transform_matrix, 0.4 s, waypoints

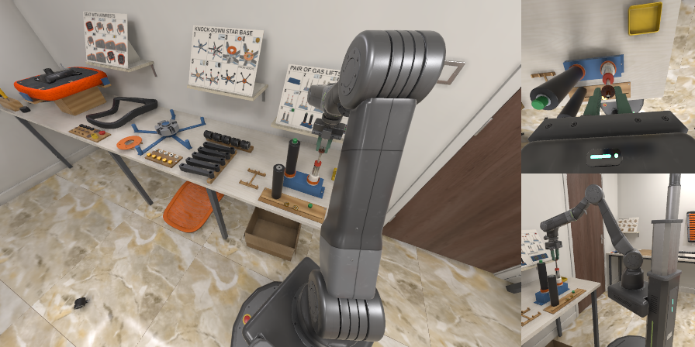R 493 336 265, 0 0 -100, 38 -93 0, 25. Base. Camera -114 61 744, 47 51 -72, 73 -68 0
matrix: 0.925 0.380 0.002 0.493 0.380 -0.925 0.000 0.336 0.002 0.001 -1.000 0.265; gripper: 0.025
base: 0.000 0.000 0.000

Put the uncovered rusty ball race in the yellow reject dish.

matrix: 0.925 0.380 0.001 0.494 0.380 -0.925 -0.001 0.335 0.001 0.001 -1.000 0.271; gripper: 0.019
